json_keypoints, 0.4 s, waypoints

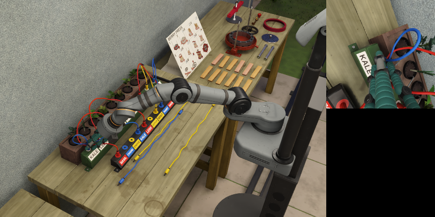R 737 454 103, 54 23 -81, 73 35 58, 28. Base. Camera -121 1398 1417, 35 -67 -66, -87 -49 3
{"arm": {"points": [671.9, 427.0, 200.8, 719.3, 445.8, 89.6, 754.1, 462.4, 117.4]}, "base": [0.0, 0.0, 0.000]}

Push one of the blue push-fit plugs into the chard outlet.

{"arm": {"points": [613.4, 424.8, 274.4, 647.9, 436.7, 157.6, 687.4, 450.3, 180.4]}, "base": [0.0, -0.1, 0.000]}
